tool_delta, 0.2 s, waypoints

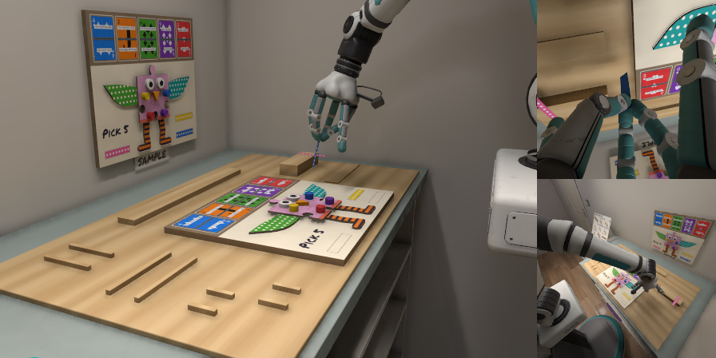R 124 210 1149, -34 94 -1, -94 -34 -8, 0, tips 0 -5 146, 95 -31 143, 6 7 147, -7 8 146, -89 -29 145. Base. Camera 336, 0 27 96, 100 0 0

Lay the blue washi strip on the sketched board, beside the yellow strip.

R554476491502514467499t500507496i504499497m492492493r505495497l500500500 B500500500
